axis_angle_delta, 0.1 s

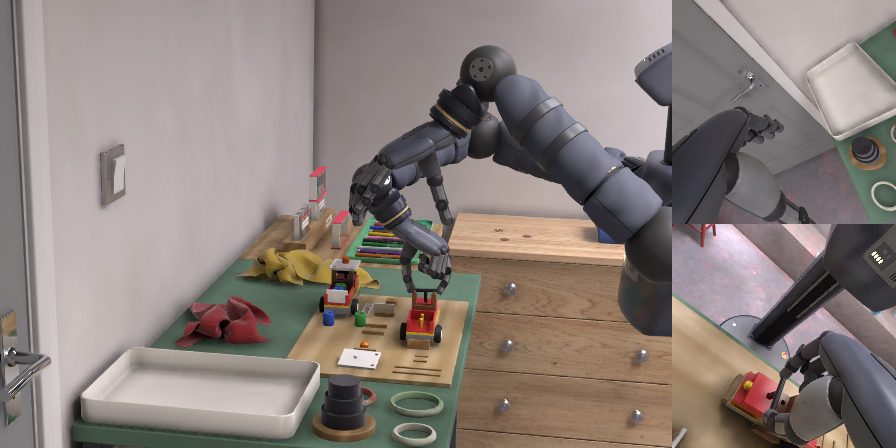R 469 -132 941, 0 0 -100, -100 8 0, 24, tips 15 20 124, 15 73 125, 6 45 65, -10 41 58, -22 41 52. L 520 390 1200, 0 0 -100, -100 0 0, 96, tips 15 12 123, 21 -106 124, 4 -106 125, -13 -107 122, -28 -104 102. Camera 533 1865 1550, 5 -97 -24, -100 -6 2

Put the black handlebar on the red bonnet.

right position: -0.1 0.0 -0.1; gripper: 0.9; thumb: 0.0 0.8 -0.1; index: 0.1 -0.8 -0.1; middle: 0.0 0.0 0.0; ring: -0.1 0.0 0.1; little: 0.1 -0.1 0.1
left position: 0.0 0.0 0.0
